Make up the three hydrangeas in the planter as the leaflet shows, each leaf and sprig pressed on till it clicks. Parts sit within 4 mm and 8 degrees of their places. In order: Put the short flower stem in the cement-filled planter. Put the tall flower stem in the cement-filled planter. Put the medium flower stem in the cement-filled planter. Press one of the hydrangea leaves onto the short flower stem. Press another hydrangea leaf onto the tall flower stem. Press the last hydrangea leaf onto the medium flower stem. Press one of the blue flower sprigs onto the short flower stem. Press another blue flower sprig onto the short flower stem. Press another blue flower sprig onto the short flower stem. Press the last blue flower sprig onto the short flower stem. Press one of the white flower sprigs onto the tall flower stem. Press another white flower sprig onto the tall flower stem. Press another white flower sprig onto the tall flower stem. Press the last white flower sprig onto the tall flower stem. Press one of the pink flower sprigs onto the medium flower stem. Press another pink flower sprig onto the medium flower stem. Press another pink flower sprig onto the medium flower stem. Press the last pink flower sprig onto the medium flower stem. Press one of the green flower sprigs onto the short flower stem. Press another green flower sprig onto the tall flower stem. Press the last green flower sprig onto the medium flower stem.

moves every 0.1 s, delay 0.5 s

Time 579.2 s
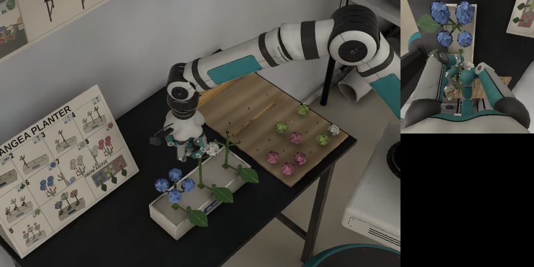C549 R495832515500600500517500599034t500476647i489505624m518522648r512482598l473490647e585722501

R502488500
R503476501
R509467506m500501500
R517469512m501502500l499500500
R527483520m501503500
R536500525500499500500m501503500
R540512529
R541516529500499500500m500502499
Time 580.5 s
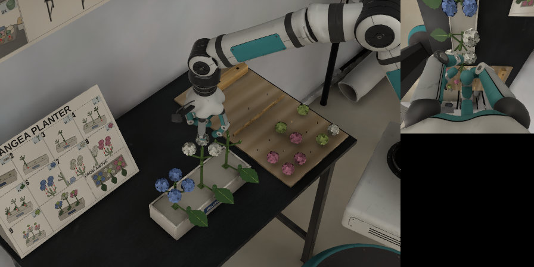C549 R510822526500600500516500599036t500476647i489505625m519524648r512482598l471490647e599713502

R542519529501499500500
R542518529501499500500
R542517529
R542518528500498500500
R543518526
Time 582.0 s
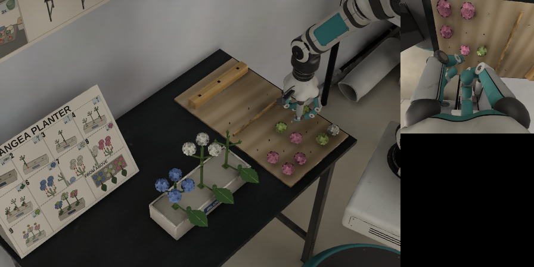C549 R579852567499600500510500600035t500476647i489505625m518525647r512482598l471490647e619709518

R516528503
R508525501
R503515500
hold
hold
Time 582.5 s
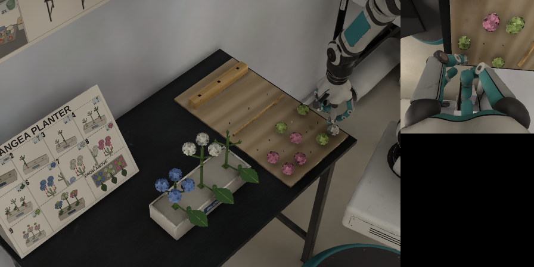C549 R605863572499600499508501600035t500476647i489505625m518525647r512482598l471490647e624712529

hold
hold
hold
R500500499
hold
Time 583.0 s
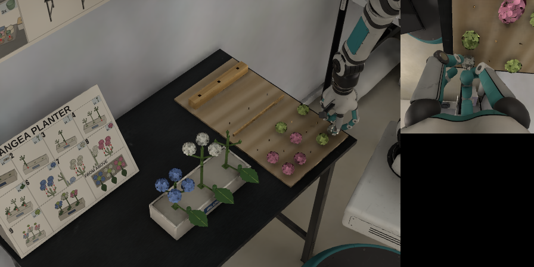C549 R609872573500600500508501600035t500476647i489505625m518525647r512482598l471490647e623716536

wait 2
R500508500500499500500
R500516499
R500518500
R500515500
R500509500
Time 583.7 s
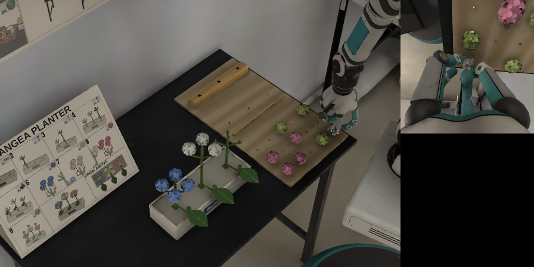C549 R608872572500600500508500600035t500476647i489505625m518525647r512482598l471490647e623716535

hold
hold
hold
Rm498497500l503501501
hold
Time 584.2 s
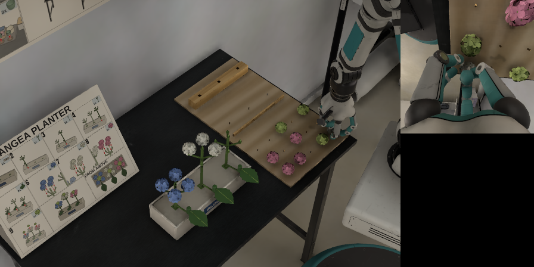C549 R608880572500600499507501600035t500476647i489505625m518525647r512482598l471490647e620720542

hold
Rm499498500l504502499
hold
Rm499497500l505502498
Rm498496499l505502498
Rm497496499l505502498
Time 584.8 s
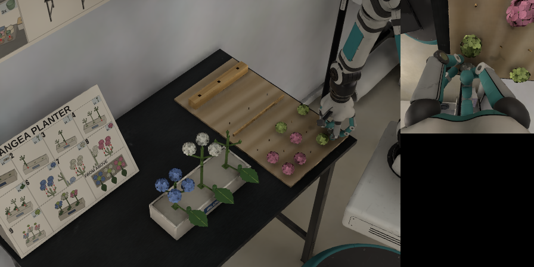C549 R608880572500600500507500600034t500476647i489505625m516523647r512482598l473491648e620721542

Rm496496498l505503498
Rm495496498
Rm494497498
hold
R501497499
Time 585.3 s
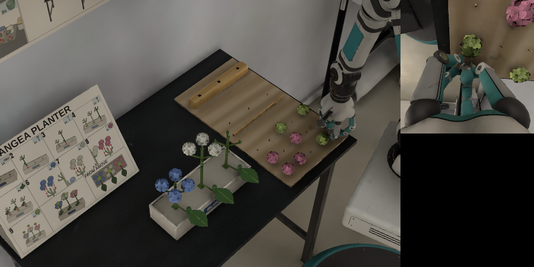C549 R608880572500600500507500600033t500476647i489505625m517522647r512482598l476492647e620721542

R500487499
R498476498
R490471492501498500500
R479471485500495500500
R469473477500493500500
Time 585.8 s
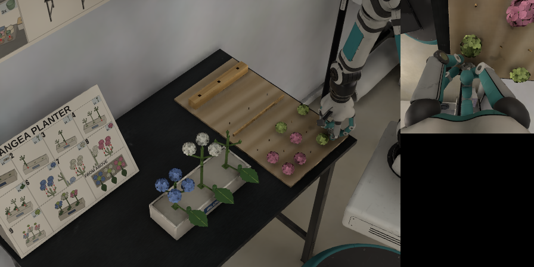C549 R608880572500600500507500600033t500476647i489505625m516523647r512482598l476492647e620721542

R462474473500493500500
R460475471500492500500
R460476472499492501500
R460476472499492501500
R459475472499492500500
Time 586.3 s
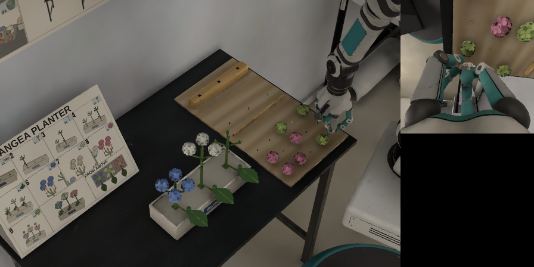C549 R602867568500600500502500600033t500476647i489505625m515523647r512482598l476492647e621714531

R459475471499492500500
R459475471499492501500
R459475472499492501500
R459475472499492501500
R460476472499492501500
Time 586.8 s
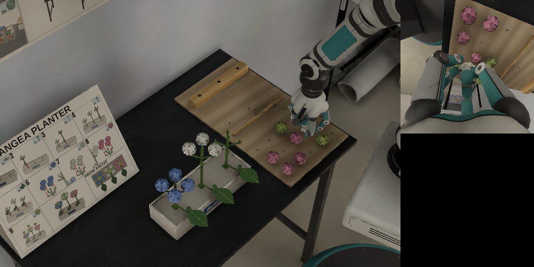C549 R580854553500600501488499599033t500476647i489505625m515523647r512482598l476492647e619707514

R460475472500492500500
R459475473500492500500
R459475473499492501500
R460475472499492501500
R461475472499492500500
